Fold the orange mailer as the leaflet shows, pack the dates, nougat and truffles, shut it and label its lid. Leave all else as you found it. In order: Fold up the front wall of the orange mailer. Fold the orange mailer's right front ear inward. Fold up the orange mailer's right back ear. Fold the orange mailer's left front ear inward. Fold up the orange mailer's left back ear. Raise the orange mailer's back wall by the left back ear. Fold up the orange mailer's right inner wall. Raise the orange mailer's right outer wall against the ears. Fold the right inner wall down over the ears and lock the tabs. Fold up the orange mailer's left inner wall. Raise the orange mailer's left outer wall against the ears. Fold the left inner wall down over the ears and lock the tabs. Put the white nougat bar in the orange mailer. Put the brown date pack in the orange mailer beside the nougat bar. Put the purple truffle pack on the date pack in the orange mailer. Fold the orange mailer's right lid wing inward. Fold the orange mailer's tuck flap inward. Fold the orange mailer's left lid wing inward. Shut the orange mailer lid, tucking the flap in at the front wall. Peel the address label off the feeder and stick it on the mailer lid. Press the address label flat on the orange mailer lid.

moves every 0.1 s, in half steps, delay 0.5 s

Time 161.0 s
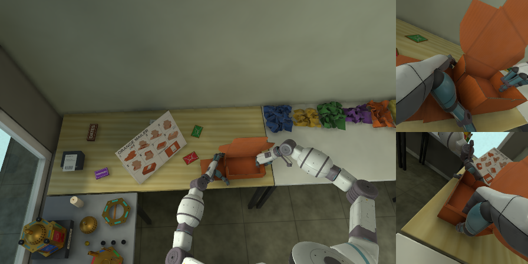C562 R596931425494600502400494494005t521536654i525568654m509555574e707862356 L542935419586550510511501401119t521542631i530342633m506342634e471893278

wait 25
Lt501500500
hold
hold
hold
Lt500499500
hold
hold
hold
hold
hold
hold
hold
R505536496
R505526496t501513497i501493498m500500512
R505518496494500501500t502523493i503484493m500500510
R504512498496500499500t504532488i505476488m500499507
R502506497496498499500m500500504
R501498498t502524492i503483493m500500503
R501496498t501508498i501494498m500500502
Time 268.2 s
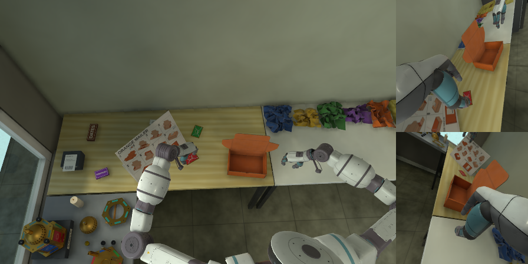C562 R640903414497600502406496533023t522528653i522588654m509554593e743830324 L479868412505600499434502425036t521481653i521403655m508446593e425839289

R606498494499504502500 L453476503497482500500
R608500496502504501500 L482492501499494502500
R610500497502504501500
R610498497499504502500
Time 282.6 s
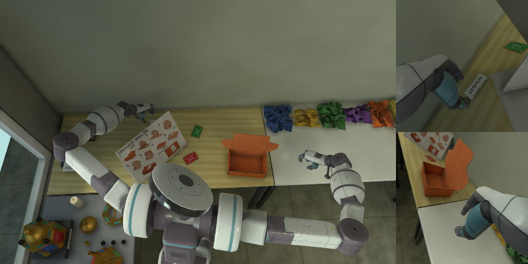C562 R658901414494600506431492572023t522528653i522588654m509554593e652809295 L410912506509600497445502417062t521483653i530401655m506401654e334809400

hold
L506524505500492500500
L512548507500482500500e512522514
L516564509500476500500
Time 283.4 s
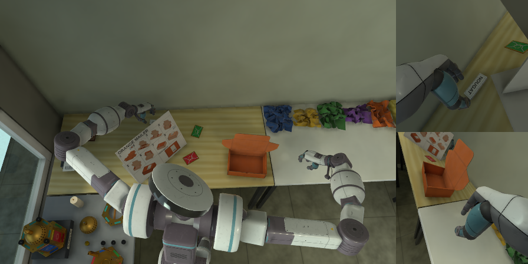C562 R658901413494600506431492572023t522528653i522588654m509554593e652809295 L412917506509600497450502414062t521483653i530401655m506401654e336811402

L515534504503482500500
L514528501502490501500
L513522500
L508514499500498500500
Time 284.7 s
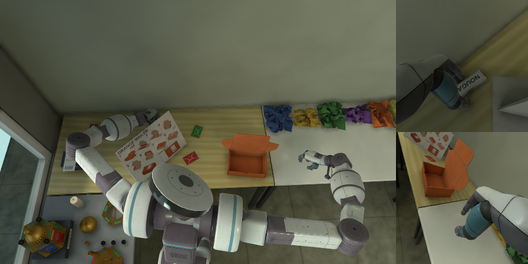C562 R658901413494600506431492572023t522528653i522588654m509554593e652809295 L418936509509600500477502403062t521483653i530401655m506401654e342824408

hold
Lt500496500i500503500m500503500
Lt500494500i500505500m500505500
hold
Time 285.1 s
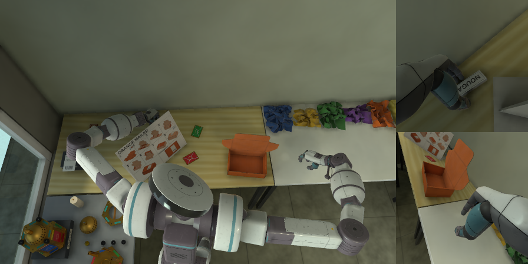C562 R658901413494600506431492572023t522528653i522588654m509554593e652809295 L418936509509600500477502403063t522484653i530401655m506401654e342824408

Li500505500m500505500
Lt500495500i500505500m500505500
Li500505500m500505500
Lt500495500i500505500m500505500
Lt500494499i500505500m500505500
Li500505500m500505500
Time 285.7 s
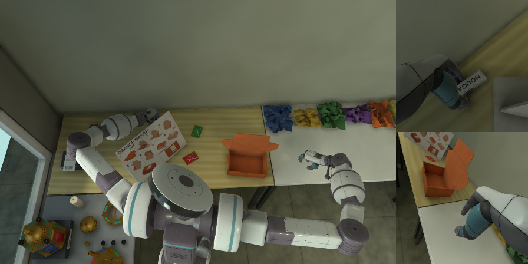C562 R658901413494600506431491572023t522528653i522588654m509554593e652809295 L418936509509600500477502403055t522481654i530407655m506406654e342824408

Lt500494500i500505500m500505500
Lt500496500i500505500m500505500
Lt500501500i501500500m500505500
Li500499500m500505500
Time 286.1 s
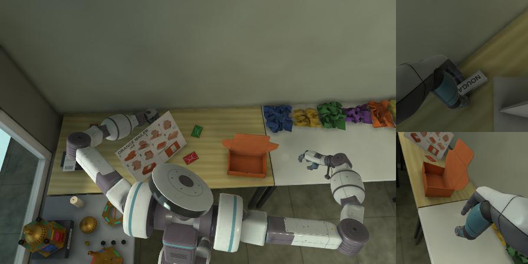C562 R658901413494600506431491572023t522528653i522588654m509554593e652809295 L418936509509600500477502403045t522478654i529413655m506412654e342824408

Lm500501500
Lt500493499i500505499
Lt500488498i500508498m500500499
Lt501485498i500510498m500502499
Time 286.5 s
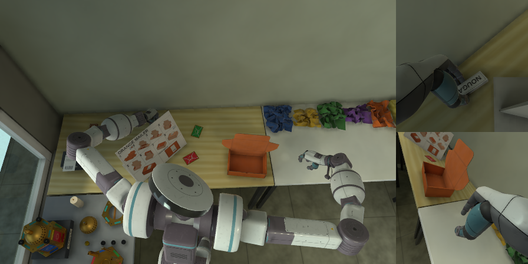C562 R658901413494600506431492572023t522528653i522588654m509554593e652809295 L418936509509600500477502403038t522475653i530416655m506418654e342824408

Lm500503499
Li500508498
hold
hold
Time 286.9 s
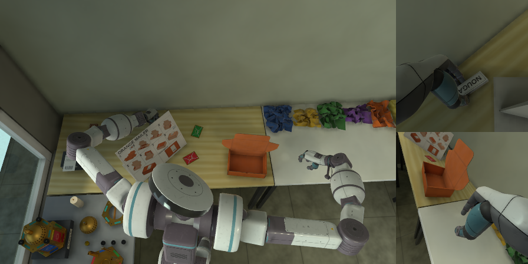C562 R658901413494600506431492572023t522528653i522588654m509554593e652809295 L418936509509600500477503403036t521475653i530417655m506419654e342824408

L497486498
L492470497500504500500e490476493
L490460497500508500500e487466490
L488460496500510500500e489466492
L486464495500516500500
L486460499500522500500
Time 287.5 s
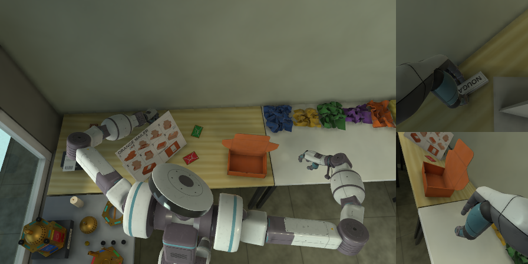C562 R658901413494600506431492572023t522528653i522588654m509554593e652809295 L418936509509600500477502403035t521473653i530417655m506419654e342824408

L483462500498524499500e490472490
L483458500498524499500e485486484
L483436500498526499500e480488477
L486408502500528500500e478484473
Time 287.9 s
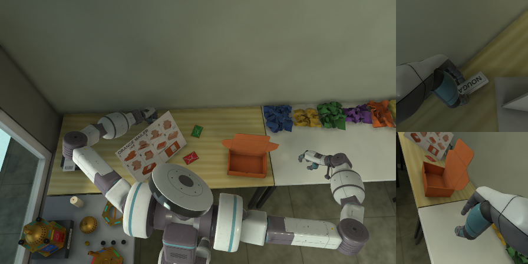C562 R658901413494600506431491572023t522528653i522588654m509554593e652809295 L415927508509600500469503405035t521473653i530417655m506419654e339817406

L491388506500526500500e481478476
L498386506498520499500e488474483
L505388506497512500500e493472490
L514386505499510502500e494472491
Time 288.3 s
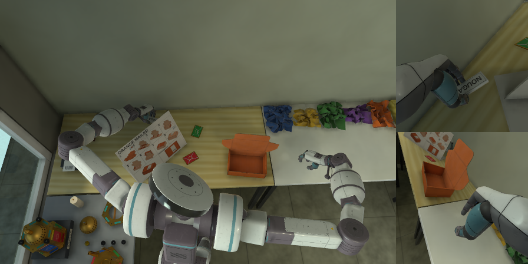C562 R658901414494600506431492572023t522528653i522588654m509554593e652809295 L412918508509600498453502412035t521473653i530417655m506419654e336813402

L523390500499512502500e500468497
L530392493499514502500e501470498
L541394485499518502500e506468505
L548400479499522502500e508470506
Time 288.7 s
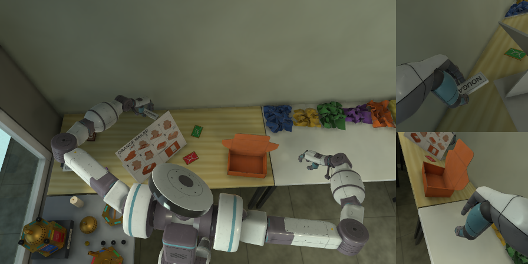C562 R658901413494600506431491572023t522528653i522588654m509554593e652809295 L411895509509600497441503420035t521473653i530417655m506419654e333808398

L561412471499524502500e513472512
L573426462499524502500e513474512
L583454449500522503500e513476512
L587482440503518502500
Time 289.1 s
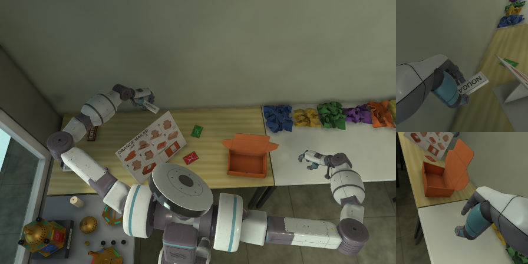C562 R658901414494600506431491572023t522528653i522588654m509554593e652809295 L417872508507600497433502426035t521473653i530417655m506419654e333801398

L589506437503514502500t503488498
L587524433502512501500
L586532434503510500500e514494515
L586532434504510501500e517490518
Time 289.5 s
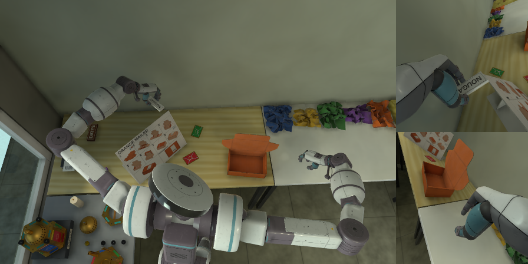C562 R658901413494600506431492572023t522528653i522588654m509554593e652809295 L431857500505600496421501438035t521473653i530417655m506419654e335796400

L587530433504510501500e522494524
L587532433503508500500e529494529
L586532434503508500500e533492532
L586528434504510501500
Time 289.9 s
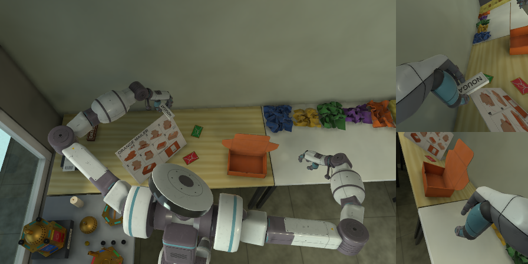C562 R658901413494600506431492572023t522528653i522588654m509554593e652809295 L449861486503600498416501446035t522473653i530417654m506419654e338795403

L586536432504510501500
L587532433504510501500
L587528433504510501500e551500545
L586530434504510501500e557498547
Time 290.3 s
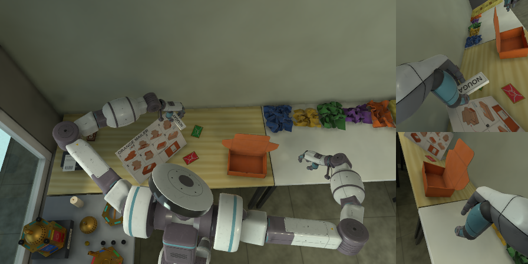C562 R658900414494600506431491572023t522528653i522588654m509554593e652809295 L467867472502600501413502451035t523473653i530417654m506419654e344793408

L586532434504508501500t500488498i499508498e563506549
L587530433503508500500e567514550
L587532433503510500500e575522551
L588532438504512501500e582524551
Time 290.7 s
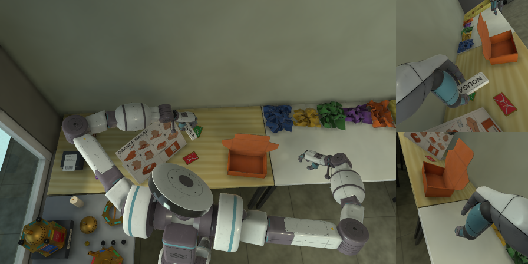C562 R658901414494600506431492572023t522528653i522588654m509554593e652809295 L485874458500600505409502458035t523473653i530417654m506419654e353793417

L592532444504512501500e590524550
L595536449503512500500e599528548
L601534461503514500500
L603534469502516501500
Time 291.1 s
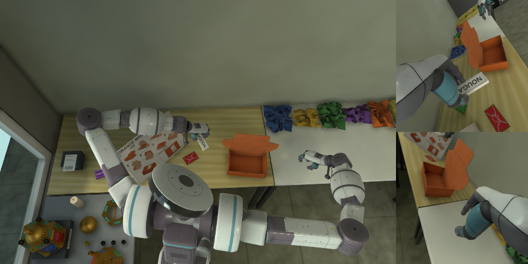C562 R658901413494600506431492572023t522528653i522588654m509554593e652809295 L503880445500600507407503464035t522473653i529417654m506419654e368795428

L604532480501518498500e608522533
L605534483501520498500e608520526
L605534486501520498500e607520520
L605534486501518498500e609520514
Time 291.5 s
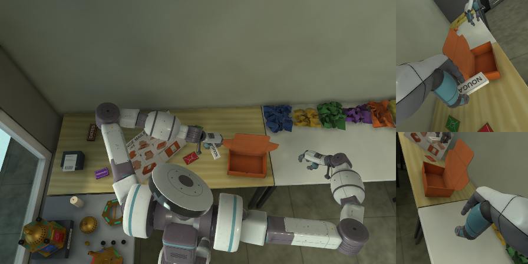C562 R658901413494600506431492572023t522528653i522588654m509554593e652809295 L523887434500600509404503472035t522473653i529417654m506419654e389801438

L605536486500518500500
L605534486501518498500
L607534487501518498500e607520500
L604538490501518498500e606518494
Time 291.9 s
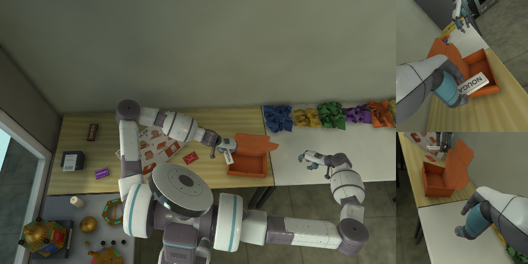C562 R658900414494600506431492572023t522528653i522588654m509554593e652809295 L545894430501599510401502486035t522473653i529417654m506419654e412804444

L600542507501516498500e601522488
L587548517501514498500e588528486
L552534517
L518514509
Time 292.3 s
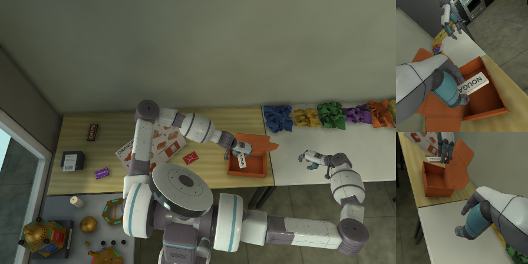C562 R658901414494600506431492572023t522528653i522588654m509554593e652809295 L568902427502599510400502498035t522473653i529417654m506419654e435809446

hold
hold
hold
hold
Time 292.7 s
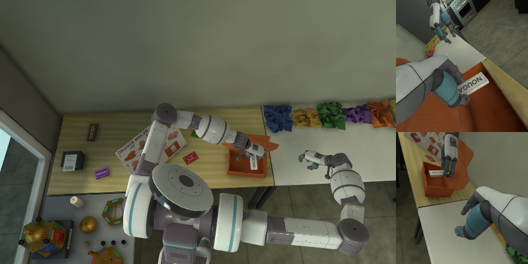C562 R659901413494600506431492572023t522528653i522588654m509554593e652809295 L585911428503599510400502508035t522473653i529417654m506419654e454813443

L499528502500502500500
L496552502
L494566501498502499500e504544498
L496562502e505538496
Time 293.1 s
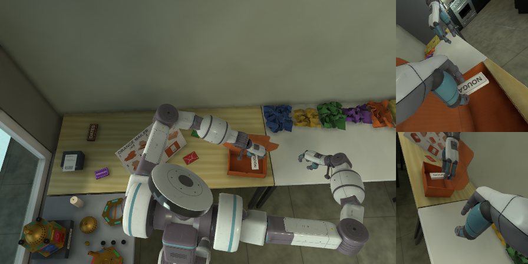C562 R658900413494600506431492572023t522528653i522588654m509554593e652809295 L585910429504599510400503508035t522473653i529417654m506419654e453813443

L497558500498502499500
L499552502497502500500
L499544502
L502538501497500500500
